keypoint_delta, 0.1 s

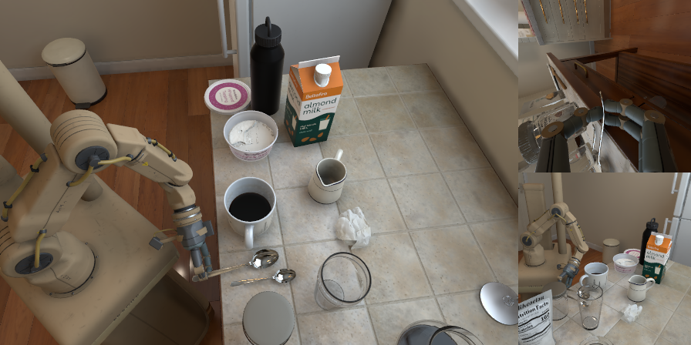R -106 687 177, 28 57 -77, -9 81 57, 0, tips 0 -8 109, 10 5 110, -10 4 110. Camera 680, 1 84 54, 100 -1 0

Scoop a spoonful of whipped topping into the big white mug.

R502488499t500515486i500488490m500488490
